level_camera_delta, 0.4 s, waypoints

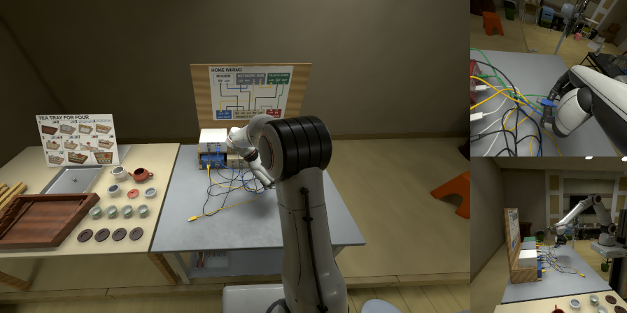R 164 681 583, 11 97 23, 83 4 -55, 1, tips 25 50 154, 26 82 156, 9 64 89, -15 61 79, -31 60 72. Base. Head -2 42. Camera 794, 0 67 74, 100 0 0

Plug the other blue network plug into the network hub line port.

R430490530503466501499t500507498i501493497m500500500r500500500l501499500 B500500500
